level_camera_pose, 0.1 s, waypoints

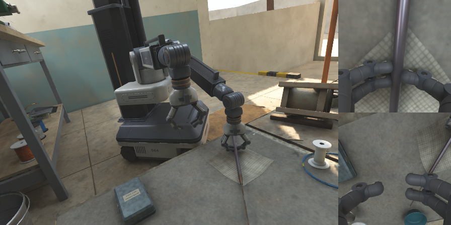R 13 299 563, 0 100 0, 97 0 22, 29, tips 0 -23 130, 12 22 131, -12 22 130. L 214 527 702, -1 100 1, 98 1 -21, 9, tips 0 16 129, 12 -10 131, -12 -10 131. Camera 537, -7 38 92, 98 17 0
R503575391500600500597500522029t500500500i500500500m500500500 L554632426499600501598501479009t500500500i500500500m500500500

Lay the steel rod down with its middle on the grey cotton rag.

R503575391500600500597500522030m500501500 L554633425499600501598501481000t500488492i500510494m500510494
